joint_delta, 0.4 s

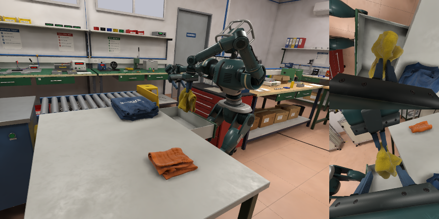R joints 72 62 -70 112 -53 56 -53, 418 -109 999, -1 84 -54, 100 1 0, 66. L joints 137 2 -132 94 -35 58 148, 423 -8 995, 0 -5 -100, 100 0 0, 8. Torso joints 346. Base. Camera 1205 970 1274, -49 -81 -33, -86 50 6

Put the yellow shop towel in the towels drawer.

R491459479507454458531500 L501500499500501499503497 B500500500
